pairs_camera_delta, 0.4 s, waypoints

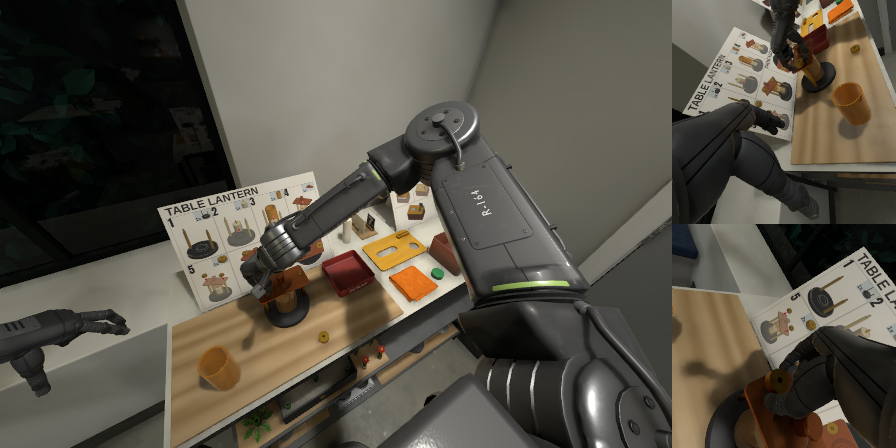R -178 150 530, 0 77 64, -88 -30 37, 18, tips 12 18 104, 12 61 106, 6 37 62, -8 34 55, -18 32 50. L -393 207 351, 0 77 64, -49 56 -67, 81, tips 13 11 103, 20 -89 104, 5 -90 105, -9 -34 55, -18 -33 50. Base. Camera 591, 0 -77 -64

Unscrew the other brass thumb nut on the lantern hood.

R: position x=-1 y=-1 z=+0 rotation rx=-0.1 ry=+42.4 rz=+35.4 grip=+1 thumb thumb_x=+1 thumb_y=+0 thumb_z=+0 index index_x=+0 index_y=+0 index_z=+0 middle middle_x=+0 middle_y=+0 middle_z=-1 ring ring_x=+0 ring_y=+0 ring_z=+0 little little_x=+0 little_y=+0 little_z=+0 | L: position x=+0 y=+0 z=+0 thumb thumb_x=+0 thumb_y=+0 thumb_z=+0 middle middle_x=+0 middle_y=+0 middle_z=+0 ring ring_x=+0 ring_y=+0 ring_z=+0 little little_x=+0 little_y=+0 little_z=+0 | base forward=+0 left=+0 turn_left=+0.0
